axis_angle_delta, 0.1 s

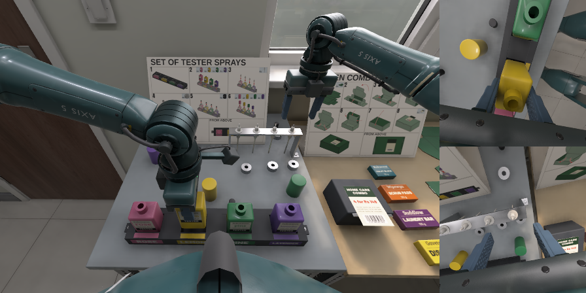R 568 -226 185, -2 0 -100, 0 -100 0, 69. L 319 63 128, 0 -1 -100, -100 1 0, 44. Base. Head 0 45. Camera 111 0 505, 71 0 -70, 0 -100 0

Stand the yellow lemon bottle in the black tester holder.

right position: 1.4 -0.3 -0.9; rotation: -0.44 -0.90 0.05 0.6
left position: 0.0 0.0 0.0; gripper: 3.6
base: 0.0 0.0 0.0
